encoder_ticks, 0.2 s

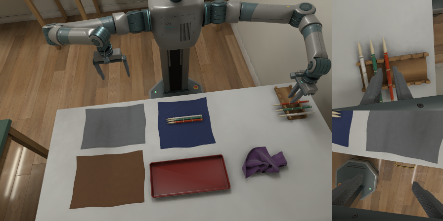R joints 120 77 -92 136 -65 103 -118, 363 -375 1073, 0 0 -100, 0 -100 0, 128. L joints 107 72 -110 89 96 -86 -75, 565 576 937, 0 -1 -100, -100 0 0, 26. Torso joints 663. Base. Camera 1136 -133 1934, -51 1 -86, 11 99 -6
3411,2922,1002,3600,1305,3223,710,128,3267,2865,795,3055,3138,1067,1200,26,663,0,0,2048

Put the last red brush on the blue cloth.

3411,2922,1002,3599,1305,3223,710,128,3242,2874,793,3019,3128,1091,1156,26,663,0,0,2048
